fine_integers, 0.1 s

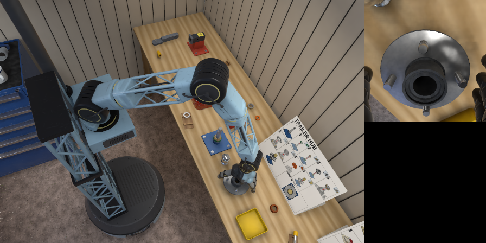R 575 -450 912, -1 1 -100, 75 -67 -1, 152, tips 0 -92 176, 30 91 178, 0 90 178, -30 91 178. Base. Camera 73 -709 2212, 26 46 -85, 89 -45 3
57471,-45006,91222,-28587,-12801,51,15230,0,-9238,17584,3034,9057,17794,0,8994,17824,-3034,9083,17833,0,0,0

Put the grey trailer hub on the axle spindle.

57482,-44998,89647,-28623,-12815,17,15230,0,-9262,17605,3034,9094,17783,0,9020,17814,-3034,9066,17774,22,0,0
